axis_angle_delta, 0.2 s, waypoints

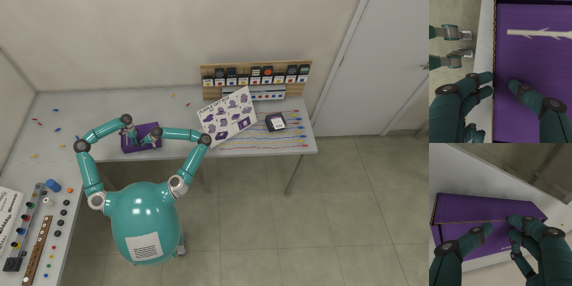R 467 -54 123, 32 46 -83, -39 86 33, 22, tips 0 -20 146, 12 19 147, -12 19 147. L 505 18 99, -7 0 -100, 100 1 -7, 21, tips 0 20 146, 12 -18 146, -12 -18 147. Base. Camera -625 -376 1646, 55 -7 -83, -18 -98 -4

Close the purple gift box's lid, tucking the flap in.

right position: 0.0 0.0 0.0; gripper: 2.2; thumb: 0.0 0.0 0.0; index: 0.0 0.0 0.0; middle: 0.0 0.0 0.0
left position: 0.0 0.0 -0.9; rotation: 0.36 0.63 -0.69 0.8; gripper: 2.5; thumb: 0.0 0.4 0.2; index: 0.0 0.0 0.0; middle: 0.0 0.0 0.0
base: 0.0 0.0 0.0
